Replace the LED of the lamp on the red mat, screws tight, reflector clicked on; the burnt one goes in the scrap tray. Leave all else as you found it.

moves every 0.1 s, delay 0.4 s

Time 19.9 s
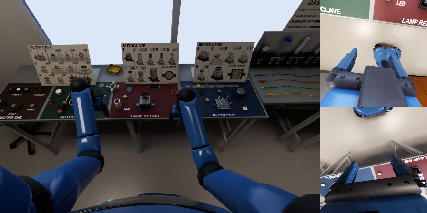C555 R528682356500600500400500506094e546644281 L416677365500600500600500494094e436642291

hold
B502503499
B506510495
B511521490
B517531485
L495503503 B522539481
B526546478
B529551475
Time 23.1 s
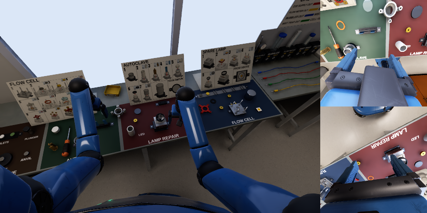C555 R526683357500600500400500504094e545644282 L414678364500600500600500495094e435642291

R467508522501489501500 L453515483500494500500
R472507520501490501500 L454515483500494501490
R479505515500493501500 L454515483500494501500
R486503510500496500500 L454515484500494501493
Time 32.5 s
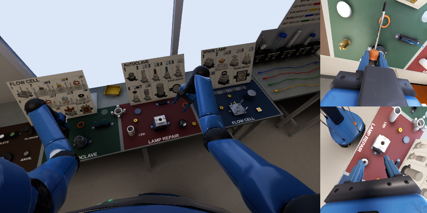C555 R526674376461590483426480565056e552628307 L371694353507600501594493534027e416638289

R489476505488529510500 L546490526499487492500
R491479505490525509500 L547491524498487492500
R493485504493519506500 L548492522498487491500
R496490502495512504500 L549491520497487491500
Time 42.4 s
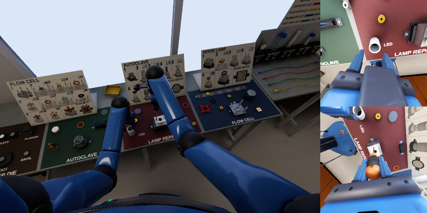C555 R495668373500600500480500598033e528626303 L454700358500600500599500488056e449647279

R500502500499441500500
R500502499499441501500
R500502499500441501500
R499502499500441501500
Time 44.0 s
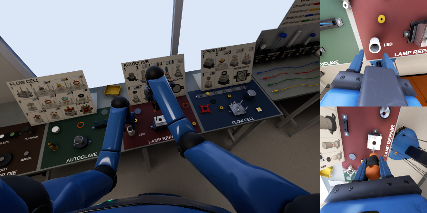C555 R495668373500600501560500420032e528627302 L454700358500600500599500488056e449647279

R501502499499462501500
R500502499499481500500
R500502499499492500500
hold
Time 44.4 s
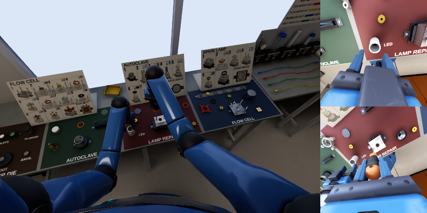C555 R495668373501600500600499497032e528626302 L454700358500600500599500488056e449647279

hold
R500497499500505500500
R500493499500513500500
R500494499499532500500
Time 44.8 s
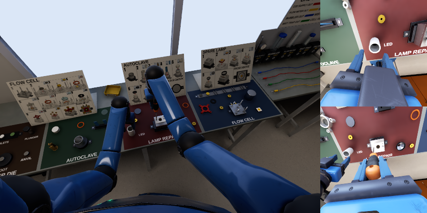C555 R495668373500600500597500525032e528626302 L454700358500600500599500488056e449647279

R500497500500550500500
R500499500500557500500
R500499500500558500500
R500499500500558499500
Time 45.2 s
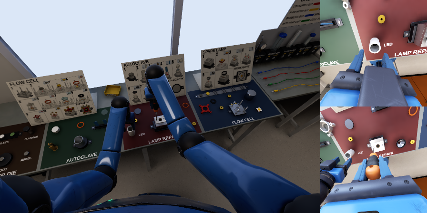C555 R495667373500600500600500509032e528626302 L454700358500600500599500488056e449647279

R500499500500559499500
R500499500500559500500
R500499500500558500500
R500500500500558500500
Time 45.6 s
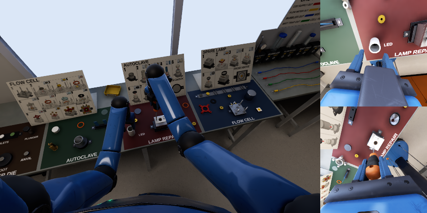C555 R495666373500600500572500430032e528626303 L454700358500600500599500488056e449647279

R500500500500559499500
R500499500500559499500
R500499500500558500500
R500500499500558500500
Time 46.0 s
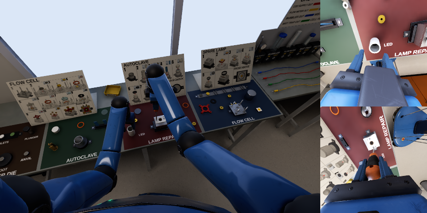C555 R495666373500600500491500400032e528626303 L454700358500600500599500488056e449647279

R500500499500559500500
R500499500500559500500
R501499500500559500500
R501499500500558500500
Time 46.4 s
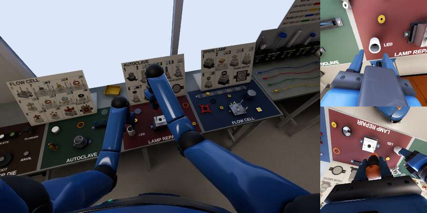C555 R495666373500600500416500445032e528626303 L454700358500600500599500488056e449647279

R500500499500558500500
R500500499500559499500
R500499499500555499500
R500499500500534500500
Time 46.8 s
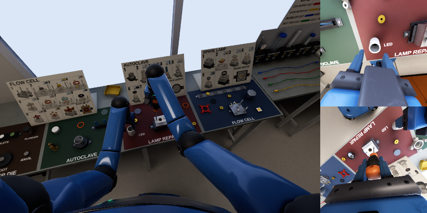C555 R495666373500600499405500531032e528626303 L454700358500600500599500488056e449647279

hold
hold
R500499499500500500500
hold
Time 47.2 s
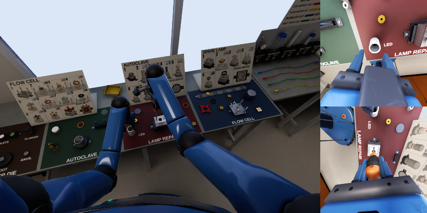C555 R495666373500600499458501591032e528626303 L454700358500600500599500488056e449647279

R500499500500504500500
R500500500501521500500
R500500500501535500500
R500504500501525500500
R500508500500505500500
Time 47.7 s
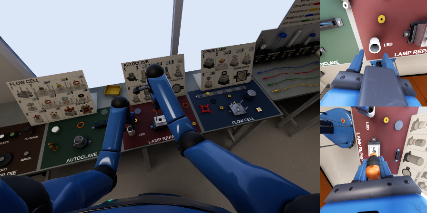C555 R495666373500600499463501593032e528626303 L454700358500600500599500488056e449647279

R500506499500477500500
R500503500500453500500
R500502500500442500500
R500502501500440500500
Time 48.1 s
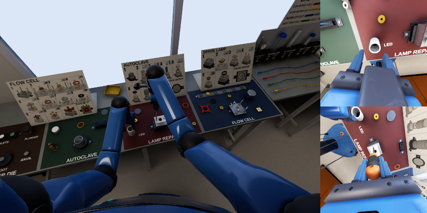C555 R495668373500600500497500600032e528627302 L454700358500600500599500488056e449647279

R500502501500440500500
R500502500500441500500
R500502500500441500500
R500502500500440500500
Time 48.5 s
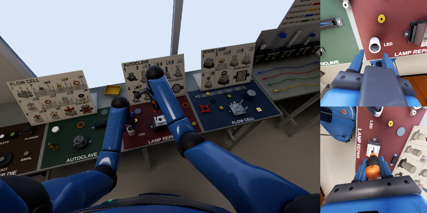C555 R495668373500600500434500575032e528627302 L454700359500600500599500488056e449647279

R500502500500440500500
R499502500500440500500
R499502500500440500500
R500502500500441501500
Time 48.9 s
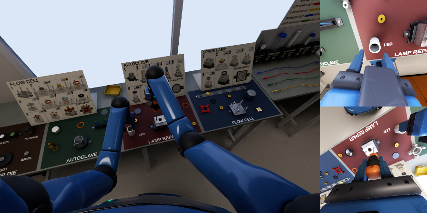C555 R495668373500600500400500495032e528626303 L454700358500600500599500488056e449647279

R500502500500441501500
R500502499500440500500
R499502499500440500500
R500502500500440500500
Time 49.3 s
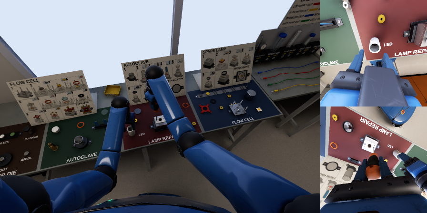C555 R495668373501600500442500419032e527626303 L454700358500600500599500488056e449647279

R500502500500440500500
R500502499500440501500
R500502499500441501500
R500502500500441500500
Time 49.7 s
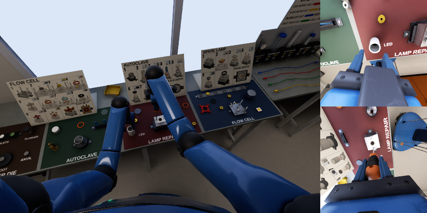C555 R495668373501600500527500404032e528626302 L454700358500600500599500488056e449647279

R500502500500440500500
R500501500500445500500
R500497500
R500493500500500500500
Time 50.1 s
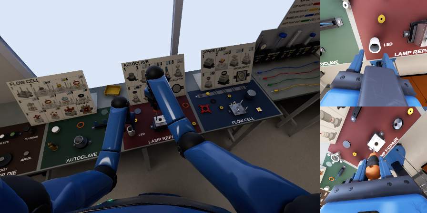C555 R495668373500600501592500461032e528627302 L454700358500600500599500488056e449647279

R500493500500529500500
R500497500500549500500
R500499499500557500500
R500499499500558500500
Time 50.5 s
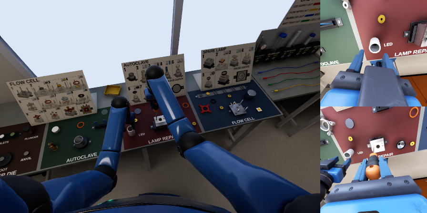C555 R495667373500600501598499518032e528627302 L454700358500600500599500488056e449647279

R500499500500558500500
R500500500500558500500
R500500500500559500500
R500499500500559500500
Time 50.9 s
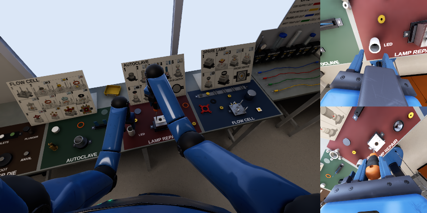C555 R495666373500600500585500448032e528626302 L454700358500600500599500488056e449647279

R500499500500558500500
R500499500500559500500
R500499500500559500500
R500499500500558500500
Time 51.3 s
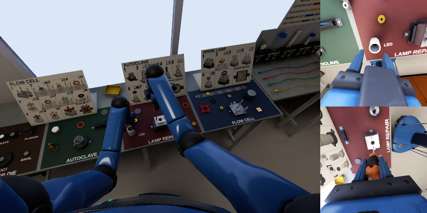C555 R495666373500600500513500401032e528626302 L454700358500600500599500488056e449647279

R500500500500558500500
R500500500500559500500
R501499499500559500500
R501499499501559500500
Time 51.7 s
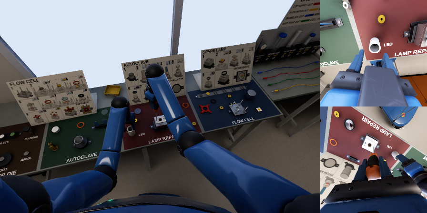C555 R495666373500600500430500428032e528626303 L454700358500600500599500488056e449647279

R500500500501558500500
R500500500500558500500
R500499499500559500500
R500499499500555501500
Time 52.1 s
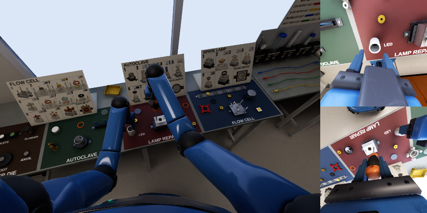C555 R495666373500600500400500510032e528626303 L454700358500600500599500488056e449647279

R500499499500534501500
hold
R500500500500502500500
R500500500
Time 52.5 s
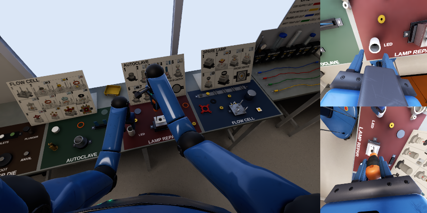C555 R495666373500600500445500583032e528626302 L454700358500600500599500488056e449647279

hold
R500499500500503499500
R500500500500520499500
R500500499500534500500
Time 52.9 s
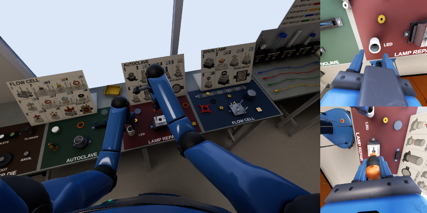C555 R495666373500600500462500593032e528626302 L454700358500600500599500488056e449647279

R500504499500525500500
R500508500500505500500
R500506500500477500500
R500502500500453500500
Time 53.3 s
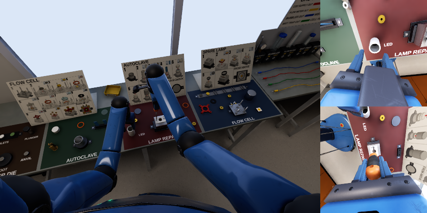C555 R495666373501600500482500598032e528626302 L454700358500600500599500488056e449647279

R500502500500442500500
R500502500500440500500
R500502500500441500500
R500502500500441500500
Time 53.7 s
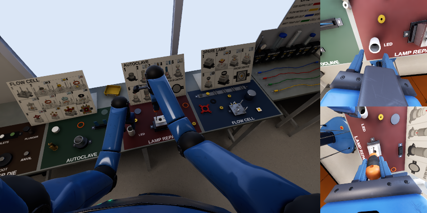C555 R495668373500600500472500596032e528626303 L454700358500600500599500488056e449647279

R500502500500440500500
R500502500500440500500
R500502500500441500500
R500502500500440500500
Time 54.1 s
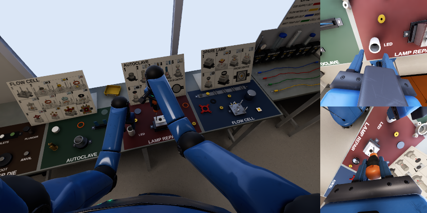C555 R495668373501600500408501539032e528626303 L454700358500600500599500488056e449647279

R500502500500440500500
R500502500500440500500
R500502500500441500500
R500502500500441500500
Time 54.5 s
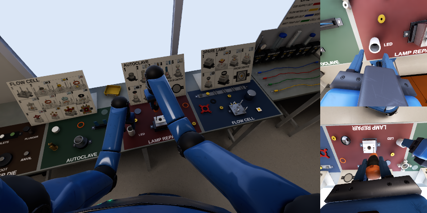C555 R495668373501600500412501452032e528626303 L454700358500600500599500488056e449647279

R500502500500440500500
R500502500500440500500
R500502500500441500500
R500502500500441500500
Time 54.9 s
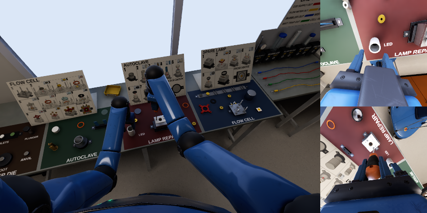C555 R495668373501600500483500401032e528626303 L454700358500600500599500488056e449647279

R500502500500440500500
R501502500500440500500
R501502500500440500500
R501501500500446500500
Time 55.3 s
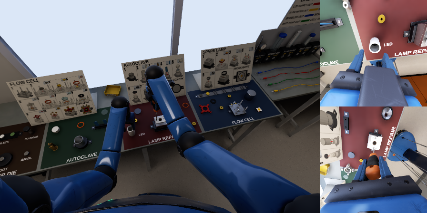C555 R495668373501600500567500425032e528626303 L454700358500600500599500488056e449647279

R500497500500470500500
R500493500500500500500
R500493500500529500500
R500497499500549500500
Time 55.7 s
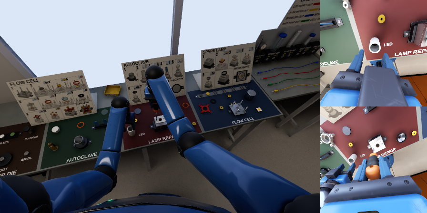C555 R495668373501600500600499505032e528626302 L454700358500600500599500488056e449647279

R500499499500557500500
R500499500501558500500
R500499500501558500500
R500500500500559500500
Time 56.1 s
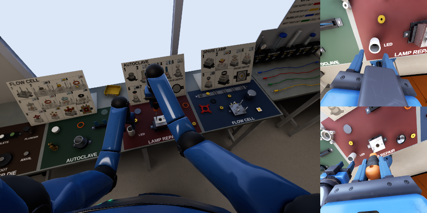C555 R495666373500600500600500490032e528626302 L454700358500600500599500488056e449647278

R500500500500559500500
R500499500500558500500
R500499500500559500500
R500499500500559500500
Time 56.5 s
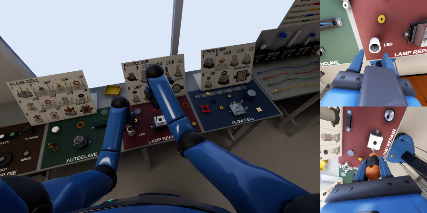C555 R495666373500600501555500417032e528626302 L454700358500600500599500488056e449647279

R500499500500559500500
R500499500500558500500
R500500500501558500500
R500500499501559500500
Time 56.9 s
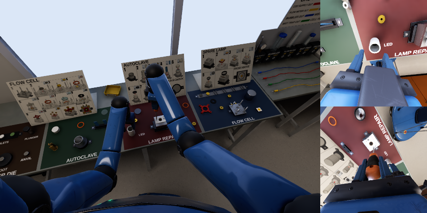C555 R495666373501600500469500405032e527626303 L454700358500600500599500488056e449647279

R500499499500559500500
R501499500500558501500
R501499500500558500500
R500500499500559500500
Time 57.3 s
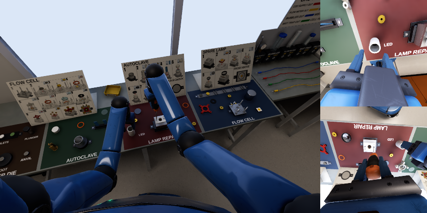C555 R495666373501600500406501465032e527626303 L454700358500600500599500488056e449647279

R500500499501559500500
R500499499501555500500
R500499500500533500500
R500499500500511500500
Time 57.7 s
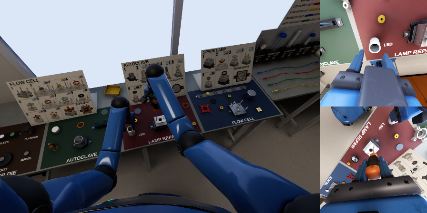C555 R495666373501600500414501551032e528626303 L454700358500600500599500488056e449647279

hold
hold
R500501499500521500500
R501502499500538501500
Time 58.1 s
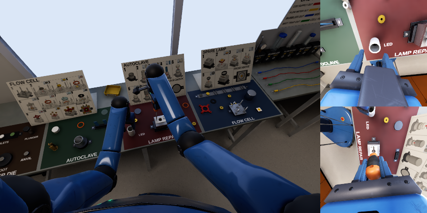C555 R495666373501600500461500592032e528626303 L454700358500600500599500488056e449647279

R501505499500527501500
R500507499500505500500
R500505500500477500500
R500503500500453500500
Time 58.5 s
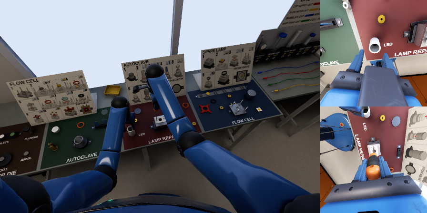C555 R495666373501600500482500598032e528626302 L454700358500600500599500488056e449647279

R500503500500442500500
R500503501500440500500
R500503501500440500500
R500503500500441500500
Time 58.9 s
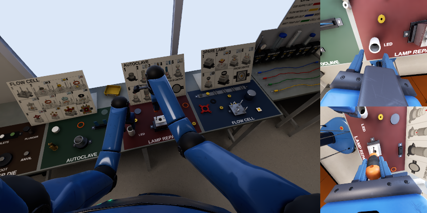C555 R495668373500600500473500596032e528627302 L454700359500600501599500488056e449647279

R500503500500441500500
R500503500500440500500
R500503500500440500500
R500503500500440500500
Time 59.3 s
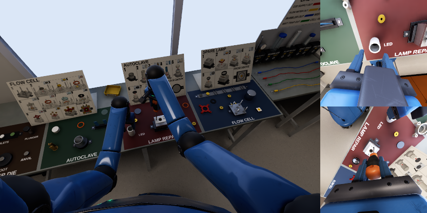C555 R495668373500600500408500539032e528626303 L454700359500600500599500488056e449647279

R500503500500440500500
R499503500500440500500
R499503500500440500500
R500503499500440500500
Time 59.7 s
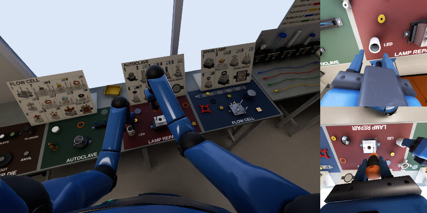C555 R495668374500600500412500452032e528626303 L454700359500600500599500488056e449647279

R500503499500440500500
R500503499500440500500
R500503499500441500500
R500503499500440500500
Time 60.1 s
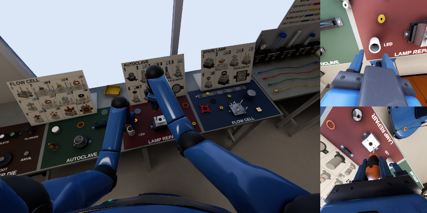C555 R495668374500600500483500401032e528626303 L454700359500600500599500488056e449647279

R500503499500440500500
R501502500500440500500
R501502500500440500500
R501502500500446500500
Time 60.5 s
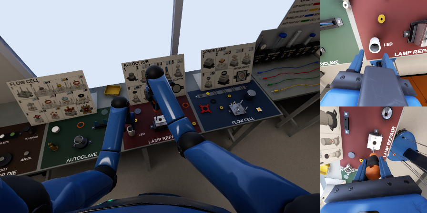C555 R495668373500600500566500425032e528626303 L454700359500600500599500488056e449647279

R500498500500471500500
R500494500500500500500
R500494500500528500500
R500497500500548500500
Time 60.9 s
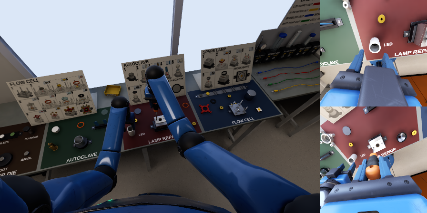C555 R495668373500600500600500504032e528627302 L454700358500600500599500488056e449647279

R500498499500557500500
R500499500500558500500
R499500500500558500500
R500500500500559500500
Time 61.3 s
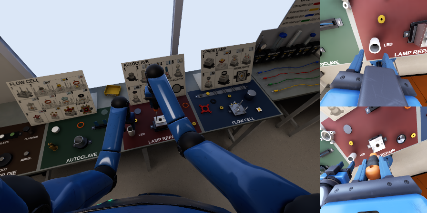C555 R495666373500600500599500490032e528626302 L454700358500600500599500488056e449647278

R500499500500559500500
R500499500500559500500
R500499500500558500500
R500499500500558500500
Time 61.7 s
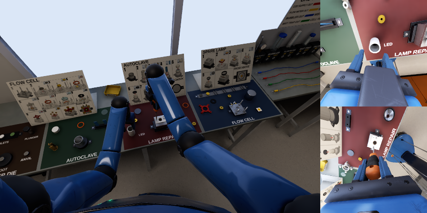C555 R495666373500600500555500416032e528626302 L454700358500600500599500488056e449647279

R501499500500559500500
R501500500500559500500
R501500500500559500500
R500500500500558500500
